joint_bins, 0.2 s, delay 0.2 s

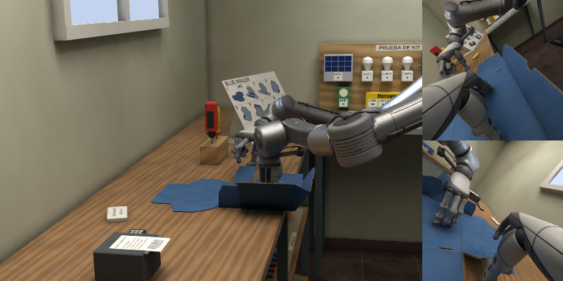R joints 39 29 -20 82 78 -56 -40, 758 -137 62, 23 39 -89, 45 77 45, 27, tips 15 20 121, 17 79 123, 6 47 80, -11 44 72. L joints 60 39 -68 95 82 -48 -21, 642 25 16, 2 -3 -100, -17 98 -4, 104, tips 9 12 132, 25 -112 135, 6 -111 135, -11 -113 132. Torso joints 719. Base. Camera 423 1776 566, 22 -95 -21, -98 -22 -3

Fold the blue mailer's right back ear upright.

133 121 119 126 114 129 141 39 128 127 128 128 128 128 128 128 128 128 128 128 128 128 128 128 128 128 128 253 128 127 128 128 128 128 128 128 128 128 128 128 128 128 128 128
